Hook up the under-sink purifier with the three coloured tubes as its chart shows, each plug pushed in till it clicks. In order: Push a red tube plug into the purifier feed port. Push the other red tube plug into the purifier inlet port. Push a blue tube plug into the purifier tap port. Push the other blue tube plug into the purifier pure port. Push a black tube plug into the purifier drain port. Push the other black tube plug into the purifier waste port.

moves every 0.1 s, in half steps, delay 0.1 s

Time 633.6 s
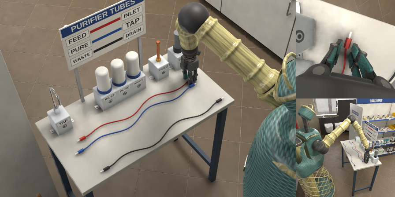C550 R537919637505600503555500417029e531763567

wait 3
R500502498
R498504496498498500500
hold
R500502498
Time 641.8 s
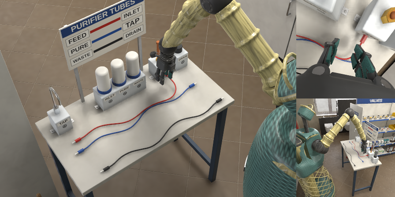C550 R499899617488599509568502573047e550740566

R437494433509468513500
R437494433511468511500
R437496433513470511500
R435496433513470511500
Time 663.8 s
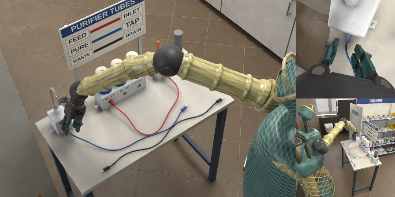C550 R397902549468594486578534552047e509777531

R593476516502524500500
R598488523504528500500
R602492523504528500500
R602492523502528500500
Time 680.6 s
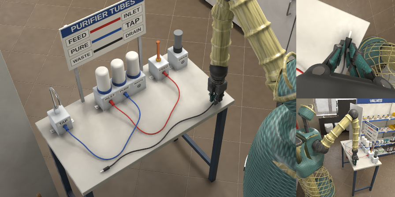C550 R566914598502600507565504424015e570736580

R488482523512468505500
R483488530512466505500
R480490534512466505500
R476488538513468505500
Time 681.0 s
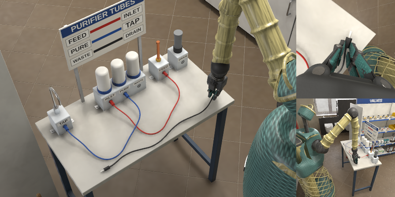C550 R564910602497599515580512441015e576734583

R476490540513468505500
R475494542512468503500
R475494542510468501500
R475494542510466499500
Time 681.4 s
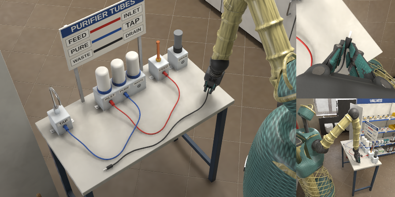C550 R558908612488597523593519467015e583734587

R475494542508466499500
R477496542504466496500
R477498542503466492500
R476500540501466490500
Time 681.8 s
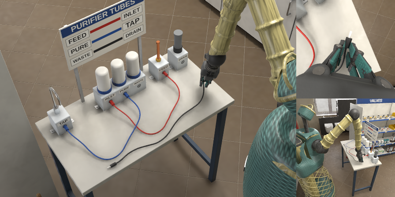C550 R552907622484596523598518494015e582735588

R476502538497468490500
R478502538495468489500
R480502538493468489500
R480502538493468489500
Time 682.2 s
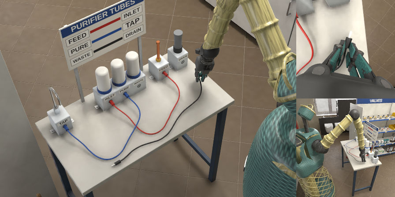C550 R548907630487597518598510516015e577737587

R478502536493468489500
R478504534493468489500
R478504534493468491500
R483504530493470491500
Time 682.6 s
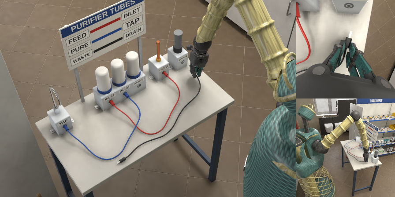C550 R542908639492599509591503542015e572743590

R485504525495474491500
R488502515497482494500
hold
R498498500500498500500
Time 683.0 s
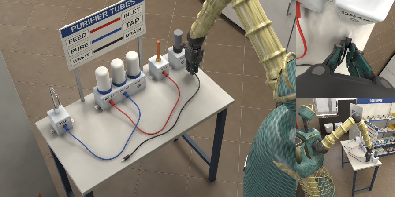C550 R539909644497600504583500556015e570746592

hold
hold
hold
hold
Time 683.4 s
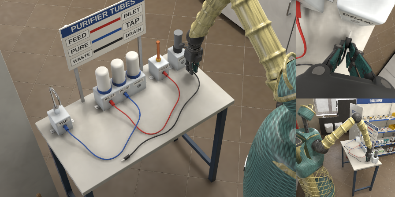C550 R539909644497600504582500557015e571746592

hold
R491496511
R483494524500500498500
R483496524
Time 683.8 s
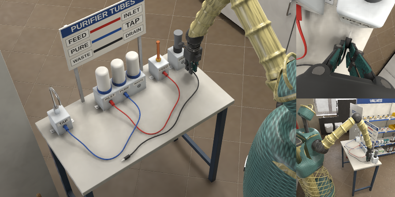C550 R538909645497600504582500557015e570746592

R486498519
R488498515
R488498517
R488500517
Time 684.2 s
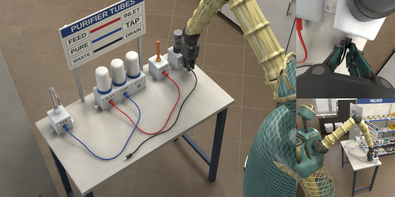C550 R535908650498600504582500557015e568749593

R488500517
R488500517
R486500521
R488502517
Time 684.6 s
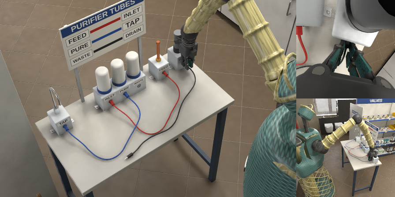C550 R534908652499600502582500557014e568750594

R491502513
R495502508
R498502502
R500502500
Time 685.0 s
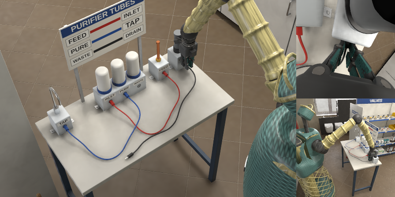C550 R534908652498600503582500557014e568750594

hold
hold
R495500506
R493500509
R488500515
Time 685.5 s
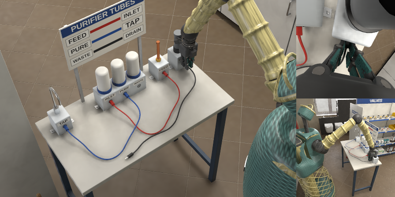C550 R534908652498600503582500557014e568750594

R486502519
hold
R488502517
R495502510
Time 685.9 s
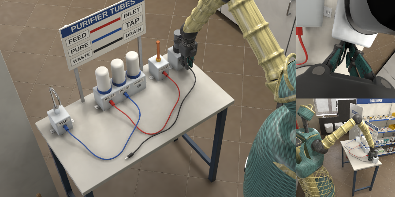C550 R534908652499600502582500557014e568750594

R500502502
R500502500
hold
hold
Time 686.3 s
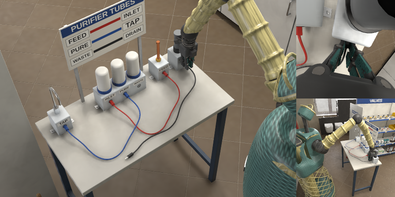C550 R534908652498600504582500557014e568749594

R495500506
R491500511
R488500517
R484502522
hold
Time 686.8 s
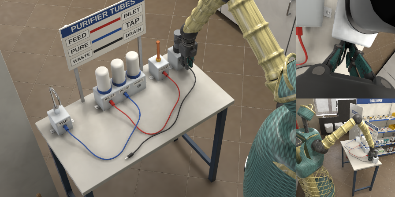C550 R534908652499600502582500557014e568750594

R486502521
R493502511
R500502502
R500502500
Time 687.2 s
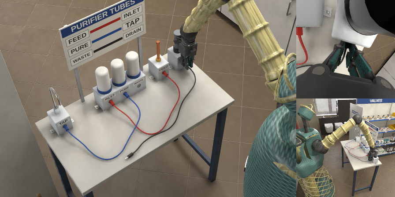C550 R534908652499600502582500557014e568750594

hold
hold
R498500500502500500532
hold
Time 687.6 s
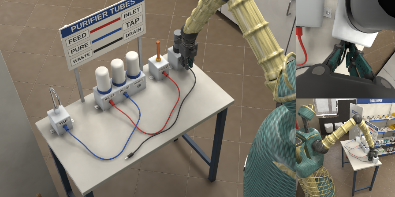C550 R534908652498600504582499557016e567749593

hold
hold
hold
hold
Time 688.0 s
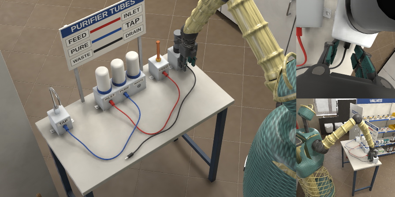C550 R534909652498600504582499557047e567749593

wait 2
R507476489
R511452473500498502500
R498448447504488504500
R480462425505478507500
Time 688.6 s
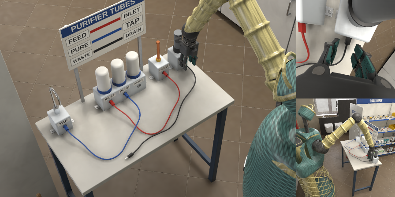C550 R535902648496600505581500558047e571742588

R463480416507472509500
R455492415509468509500
R455496417511466509500
R455494415511466509500
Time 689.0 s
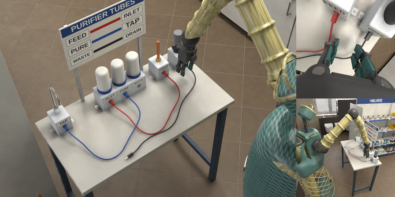C550 R526898630488599510566500575047e571735580

R453494413511466509500
R453494413513466509500
R455496413513466507500
R453498413511466507500
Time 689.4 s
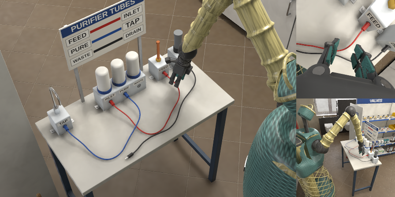C550 R517897613480597515547496588047e567732573

R451500410512466505500
R451502410512466503500
R449502408512466503500
R451504408510466503500
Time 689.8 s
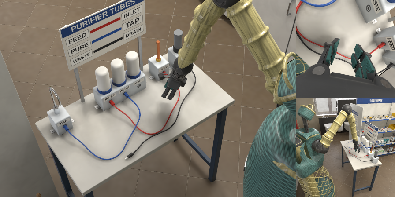C550 R507897593472594518523488597047e557730559

R451506408508464501500
R450508406508464499500
R450510404508464499500
R450510404506464499500
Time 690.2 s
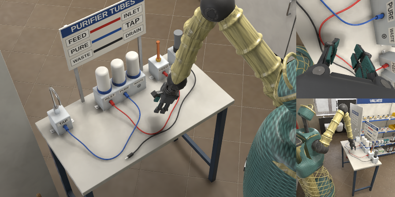C550 R495899572467593517496481598047e546731542

R450510406506464499500
R451514408504464498500
R449514408504464498500
R449512408504464498500
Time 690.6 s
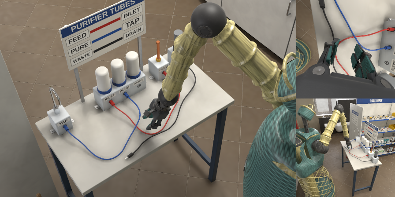C550 R483902548464593511466476591047e536735524

R455512415504468498500
R461510430504472500500
R471508447502478500500
R480504464502486500500
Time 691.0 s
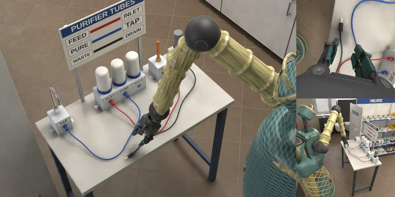C550 R473905530463593507446473579047e532738515

R490502481500492500500
R497500492
hold
hold
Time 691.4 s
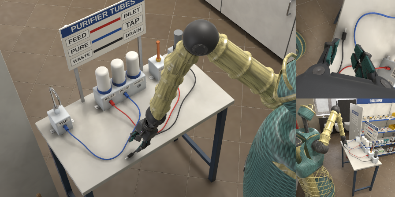C550 R471905526463593505442472576047e532738514

hold
hold
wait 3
R500500502
hold
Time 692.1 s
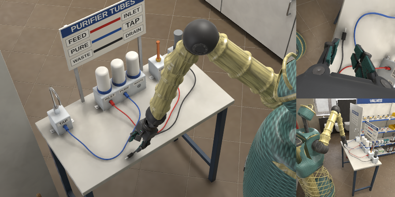C550 R471905527463593505442473576047e532738514

hold
hold
R494510497497498490483
R488520497494496477500
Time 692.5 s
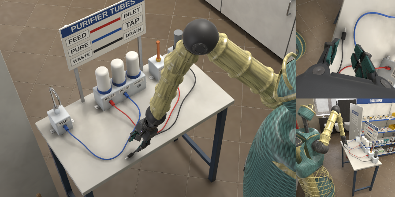C550 R471906527464593505441473576047e531739517

R482526498493496471500
R482528496491496469500
R485532494491498471500e478548570
R484536496493498475500e473550549
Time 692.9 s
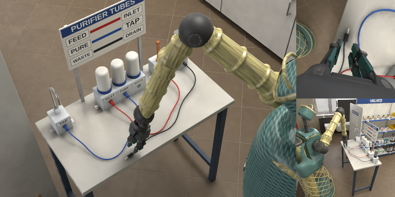C550 R468911526485599498435491576030e527747533

R490538497496498485500
R496534498
R500520498
R500506500
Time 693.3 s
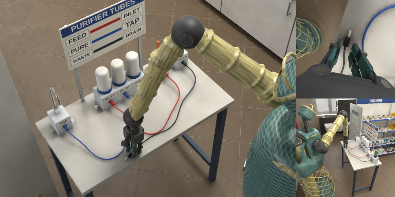C550 R466919526494600495434500575030e523754537

hold
hold
hold
hold
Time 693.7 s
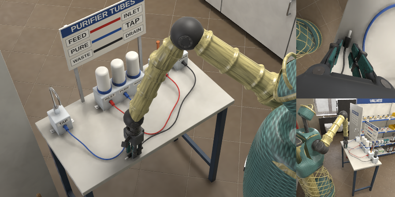C550 R466920526494600496434499575030e523754537

hold
R500500498500500500471
hold
R500500500
hold
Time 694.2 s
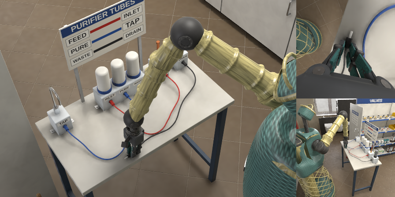C550 R466920526494600496434499575016e523754537

R500486500500502502500
R500464500500508504500
R500446500501516506500
R502438504501526510500
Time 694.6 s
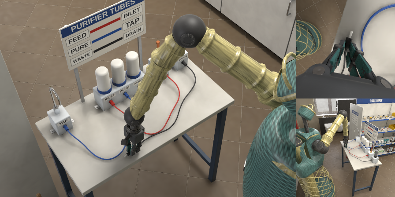C550 R466913526491599496439497579016e526749535

R504444515501532512500
R507458531501532514500
R509474547501532514500
R512482560503534512500
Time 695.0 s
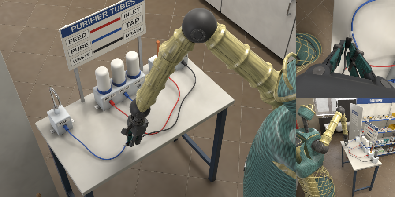C550 R467903532480598500461492592016e533739531

R515488564503534512500
R517490564502532514500
R517492568501532514500
R516494572499534512500
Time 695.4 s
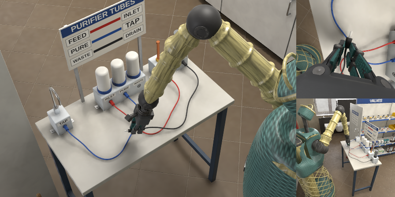C550 R471901547471595507486489598016e536736532

R518496572497534510500
R519496570497534510500
R519496570495534506500
R519498570492534501500
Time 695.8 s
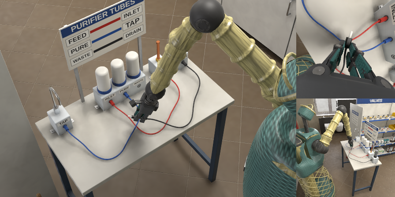C550 R475900563467594512514492599016e539736540

R517500570492534499500
R519502570492534497500
R517502566490534495500
R517502564489532493500
